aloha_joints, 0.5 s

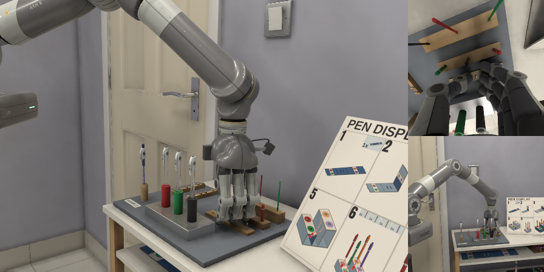R joints 5 60 -17 72 3 59 32, 715 -168 803, 0 0 -100, 29 -96 0, 13, tips 0 -19 176, 30 17 178, 0 17 178, -30 17 178. Torso joints 751. Base. Camera 648 -931 1118, 1 98 -19, 100 0 3
[0.079, 1.042, -0.289, 1.258, 0.045, 1.030, 0.561, 0.08, 0.000, -0.019, 0.176, 0.030, 0.017, 0.178, 0.000, 0.017, 0.178, -0.030, 0.017, 0.178, 0.751, 0.000, 0.000, 0.000]

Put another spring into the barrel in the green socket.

[0.079, 1.042, -0.289, 1.258, 0.045, 1.030, 0.561, 0.00, 0.000, -0.012, 0.176, 0.030, 0.007, 0.178, 0.000, 0.007, 0.178, -0.030, 0.007, 0.178, 0.751, 0.000, 0.000, 0.000]
